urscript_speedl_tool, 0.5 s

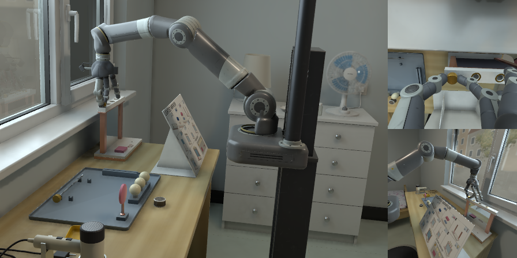R -371 395 1954, 0 100 0, 16 0 99, 20, tips 0 -23 175, 30 116 164, 0 20 177, -30 116 164. Base. Camera 653, 1 25 97, 100 -5 0

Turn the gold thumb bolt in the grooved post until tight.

speedl(in_tool([0.000, -0.001, 0.000, 0.00, 0.01, 1.89]), a=5)
rq_move(245)
set_thumb([0.000, 0.000, 0.000])
set_index([0.000, -0.024, 0.015])
set_middle([0.000, 0.000, 0.000])
set_ring([0.000, -0.024, 0.015])
set_base([0.000, 0.000, 0.000])
